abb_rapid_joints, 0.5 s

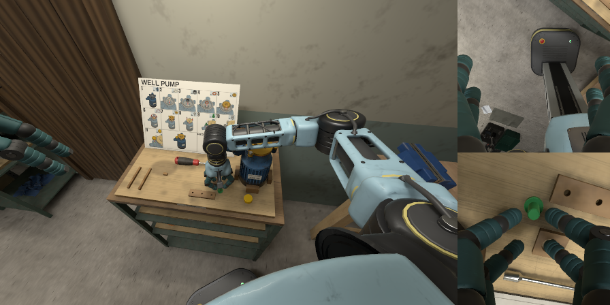R joints 75 41 -92 106 76 -82 -8, 434 -132 851, -1 0 -100, 27 96 -1, 21, tips 19 -19 131, 19 18 131, -19 18 131, -19 -18 131. L joints 152 49 -116 109 -46 101 -35, 362 196 1205, 0 0 -100, 0 -100 0, 112, tips 19 66 131, 19 -66 131, -19 -66 131, -19 66 131. Torso joints 693. Base. Head -24 49. Camera 125 -32 1390, 60 -27 -75, -41 -91 0
T_ROB_R: MoveAbsJ [75.5,41.2,-92.4,106.2,76.3,-82.1,-7.8], vmax, fine, tool0;
T_ROB_R: g_MoveTo 20.6;
T_ROB_R: Set_thumb [18.5,-18.5,131.0];
T_ROB_R: Set_index [18.6,18.3,131.0];
T_ROB_R: Set_middle [-18.6,18.4,130.9];
T_ROB_R: Set_ring [-18.6,-18.4,131.0];
T_ROB_L: MoveAbsJ [152.1,49.2,-115.6,109.4,-46.4,100.7,-34.7], vmax, fine, tool0;
T_ROB_L: g_MoveTo 111.7;
T_ROB_L: Set_thumb [18.6,66.1,131.0];
T_ROB_L: Set_index [18.6,-66.1,131.0];
T_ROB_L: Set_middle [-18.6,-66.1,131.0];
T_ROB_L: Set_ring [-18.6,66.2,131.0];
Set_torso [692.9];
Set_base [0.0,0.0,0.0];
Set_head [-24.1,48.7];

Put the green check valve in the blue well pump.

T_ROB_R: MoveAbsJ [75.0,41.1,-92.7,105.9,75.7,-81.5,-7.9], vmax, fine, tool0;
T_ROB_R: g_MoveTo 10.8;
T_ROB_R: Set_thumb [18.5,-13.5,131.0];
T_ROB_R: Set_index [18.6,13.3,131.0];
T_ROB_R: Set_middle [-18.6,13.4,130.9];
T_ROB_R: Set_ring [-18.6,-13.4,131.0];
Set_base [0.1,0.0,0.0];
